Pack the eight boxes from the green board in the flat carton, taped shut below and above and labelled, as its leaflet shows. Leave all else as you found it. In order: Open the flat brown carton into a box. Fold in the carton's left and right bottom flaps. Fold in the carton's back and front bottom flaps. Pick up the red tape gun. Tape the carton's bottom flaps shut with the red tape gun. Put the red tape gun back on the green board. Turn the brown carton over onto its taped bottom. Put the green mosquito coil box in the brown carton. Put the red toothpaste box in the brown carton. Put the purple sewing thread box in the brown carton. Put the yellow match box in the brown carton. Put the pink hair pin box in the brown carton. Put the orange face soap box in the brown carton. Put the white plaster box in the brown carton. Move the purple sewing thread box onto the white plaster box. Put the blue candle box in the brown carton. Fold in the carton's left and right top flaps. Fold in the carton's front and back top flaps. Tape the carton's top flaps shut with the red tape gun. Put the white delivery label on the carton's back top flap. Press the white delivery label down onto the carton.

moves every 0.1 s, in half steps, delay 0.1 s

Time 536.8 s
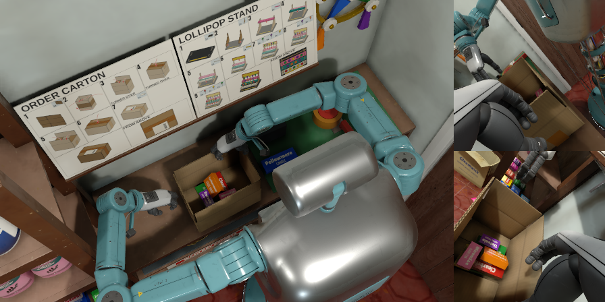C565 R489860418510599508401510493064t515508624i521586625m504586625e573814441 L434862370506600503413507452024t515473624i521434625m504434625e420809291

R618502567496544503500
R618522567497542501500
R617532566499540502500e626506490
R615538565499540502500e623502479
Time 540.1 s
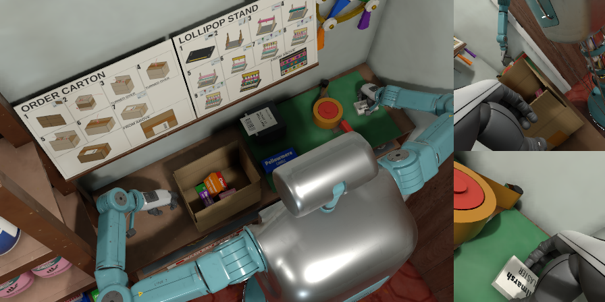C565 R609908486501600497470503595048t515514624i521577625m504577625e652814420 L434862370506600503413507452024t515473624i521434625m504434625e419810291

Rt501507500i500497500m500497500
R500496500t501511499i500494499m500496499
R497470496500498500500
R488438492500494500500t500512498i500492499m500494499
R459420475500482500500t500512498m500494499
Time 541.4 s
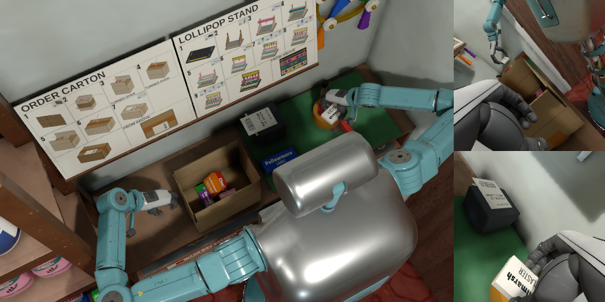C565 R570878461503600498427503568045t515515624i521575625m504575625e653807420 L435862370506600503413507452024t515473624i521434625m504434625e419810291

R389462432500460500500t501509499m500496499
R390462430500458500500
R390462430500458500500i500495499
R389462432500460500500t500508499i500496499e409512555
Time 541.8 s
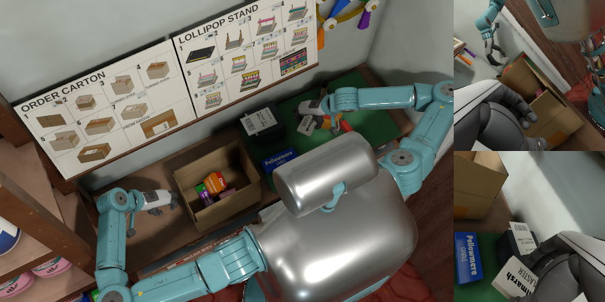C565 R547869446503600499410503543045t515515624i521576626m504575625e642811430 L435862370506600503413507452024t515473624i521434625m504434625e419810291

R389464432500460500500e397506553
R389466432500460500500e389502547
R388468429500460500500t500509499
R388466429500460500500t500510499i499495499
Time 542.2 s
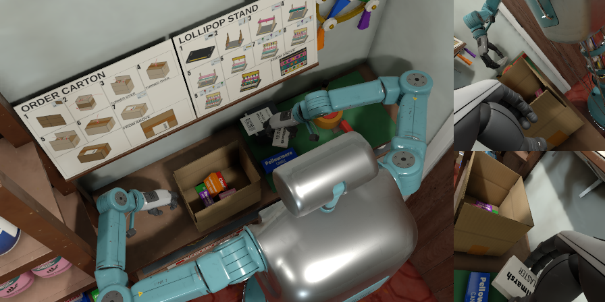C565 R526863433504600501402504518045t515515624i521576625m504575625e620813441 L435862370506600503413507452024t515473624i521434625m504434625e419810291

R387468431500458500500
R385478430500458500500
R384496428500456500500e368496491
R395532429499458502500e381514478
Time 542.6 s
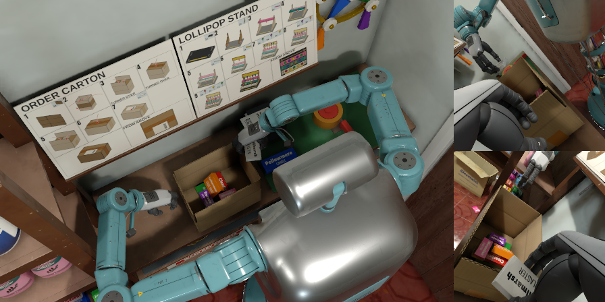C565 R502856418504600502401505488045t515515624i521576625m504575625e592812445 L434862370506600503413507452024t515473624i521434625m504434625e419810291

R408568438499460502500
R422598460497466501500
R429610484497474501500
R445608501499482502500
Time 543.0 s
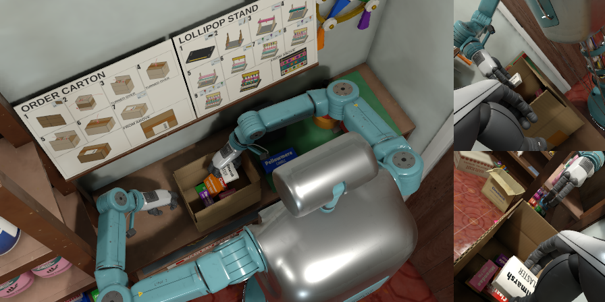C565 R480872405504600502410505457045t515515624i520576625m504575625e569818438 L434862370506600503413507452024t515473624i521434625m504434625e419810291

R463598510501490503500
R481578511501496503500
R495556506t500508499i500496500m500497499
R501532503499500502500t500503500i500499500m500499500
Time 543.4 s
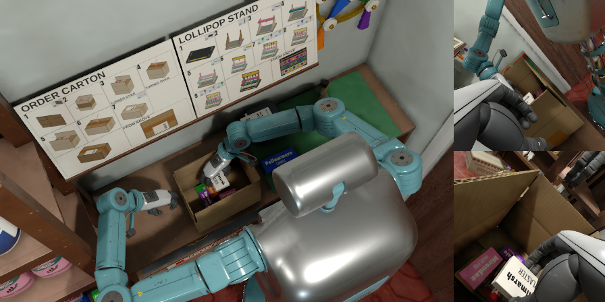C565 R473889406504600502413504451045t515515624i520576625m504575625e561829430 L434862370506600503413507452024t515473624i521434625m504434625e419810291

R502514501t500499500i500501500m500501500
Ri500501500m500501500
Rt500498500i500502500m500502500
Rt500498500i500502500m500503500
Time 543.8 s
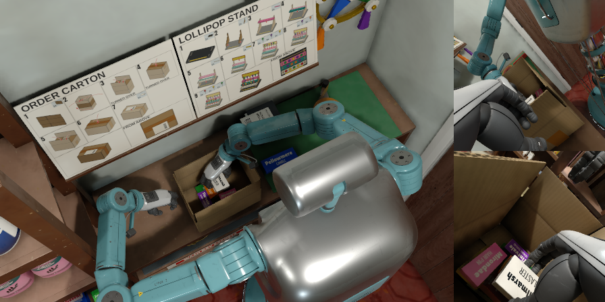C565 R473893406503600501413503451049t515513624i521577625m504577625e561831428 L434862370506600503413507452024t515473624i521434625m504434625e419810291

Rt500494500i500506500m500507500
Rt500496500
Rt500498500
hold
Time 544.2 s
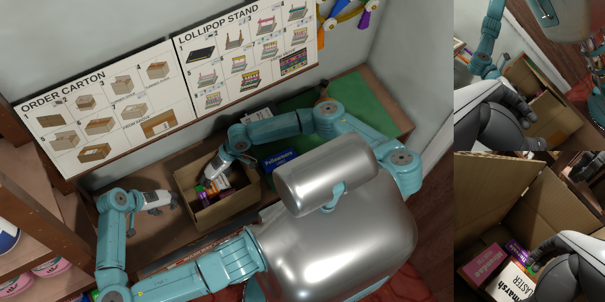C565 R473893406503600502413503451059t515509625i521583625m504583625e561831428 L434862370506600503413507452024t515473624i521434625m504434625e419810291

R499488497t500506500i501495500m500495500
R496466494498500499500e495478509
R487462478492500498500i500495500m500495500
R473478455485500495500t500504500i500495500m500495500
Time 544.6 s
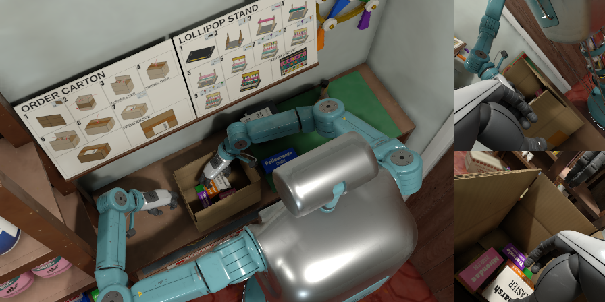C565 R472888405503600501413503451050t515514625i521579625m504580625e561829429 L435862370506600503413507452024t515473624i521434625m504434625e419810291

R466496444480500494500t500504500i500495500m500495500
R466506444480500494500t500504500
R472516454483500494500t500501500i500499500m500499500
R477522461488500494500t500505499i500497499m500498499
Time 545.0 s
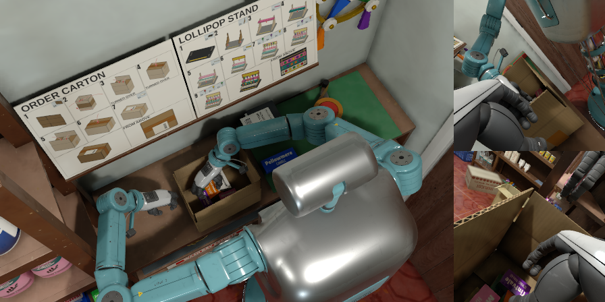C565 R466888393508599487413500451041t515518625i521574625m504574625e553830423 L434862370506600503413507452024t515473624i521434625m504434625e419810291

R484520474491500495500t500502500i499500500m500499500
Rt500503500i500498500m500498500
R498502499t500499500i500501500m500500501
Ri500501500m500501500
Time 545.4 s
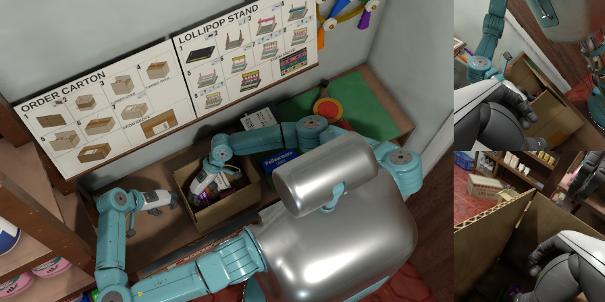C565 R463891389511598482413500451037t515521624i521573625m504573625e548832417 L434862370506600503413507452024t515473624i521434625m504434625e419810291

Rt500499500m500501500
R500504500500502500500
R501522503498512499500
R501542503496520498500
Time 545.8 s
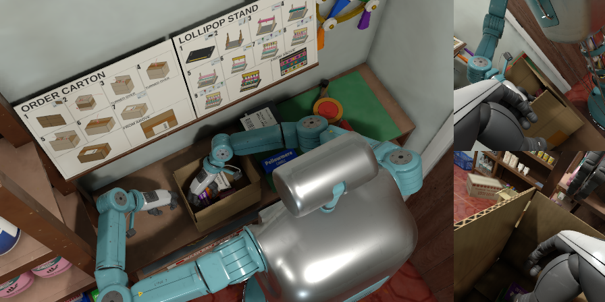C565 R463891389510598482413500451039t515520624i521574625m504574625e548832417 L434862370506600503413507452024t515473624i521434625m504434625e419810291

R501548503496516498500
R499542502
R500532500
R500522500t500503500i500498500m500497500
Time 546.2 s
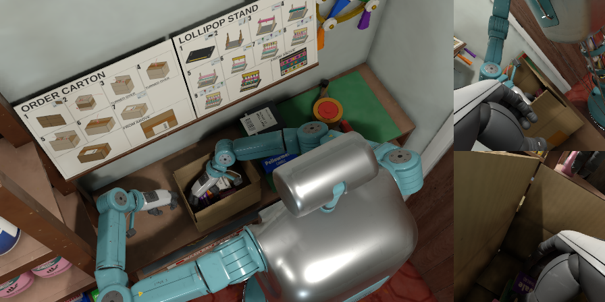C565 R463901389509597478408500460039t515520624i521574625m504574625e549837414 L434862370506600503413507452024t515473624i521434625m504434625e419810291

R500512500t500505500i500496500m500495500
Rt500505500m500495500
R500502500t500504500i500496500m500499500
Rt500504500i500496500m500501499
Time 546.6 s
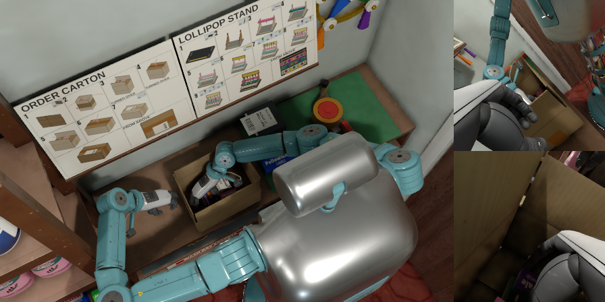C565 R463903389509597479408500460032t515524624i521571625m504571626e549838413 L434862370506600503413507452024t515473624i521434625m504434625e420810291

Rt500499500i500499500m500499499
Rt500503499i500499500m500496499
R499486502t500508498i500496499
R499468502t501512497i500494498m500495499e503482520
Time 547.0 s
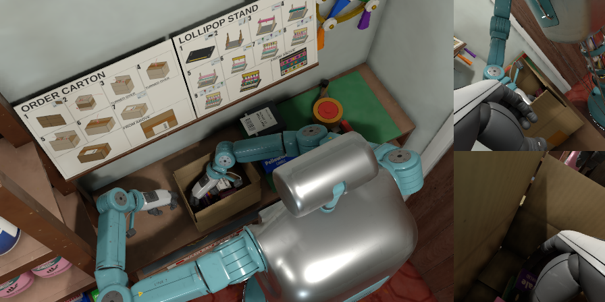C565 R463903389509597479408500460030t515525624i521569625m504570625e549838412 L434862370506600503413507452024t515473624i521434625m504434625e419810291

R501450507501500498500e503470529
R505440512502500496500i500494499
R513442522503500495500
R523452530502500492500
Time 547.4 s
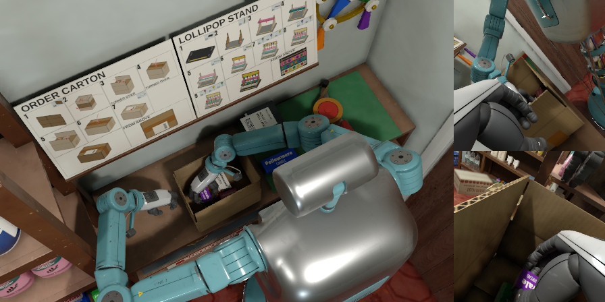C565 R464892391511597480408502460028t516527624i521569625m504570625e549833418 L434862370506600503413507452024t515473624i521434625m504434625e419810291

R536470539503500490500m500495499
R546488546503500490500
R550498548503500490500
R551502546505500491500
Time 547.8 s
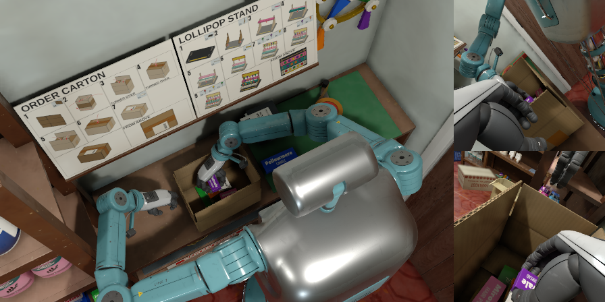C565 R472887400517597482409509461027t516526624i521568625m504569625e555829425 L434862370506600503413507452024t515473624i521434625m504434625e419810291

R544510536505500491500
R536516525502500492500
R520512513501500494500
hold
